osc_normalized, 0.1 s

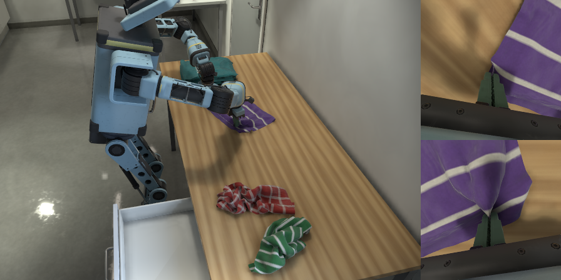R 501 -62 805, 9 3 -100, 22 -98 -1, 3. L 412 168 808, 9 4 -99, 59 -81 2, 2. Base. Camera 54 -1443 1893, 17 75 -64, 98 -22 0

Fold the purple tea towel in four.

[-0.006, -0.006, 0.001, 0.006, 0.007, -0.083, 1.00, -0.008, -0.004, 0.000, 0.000, 0.001, -0.009, 1.00, 0.000, 0.000, 0.000]
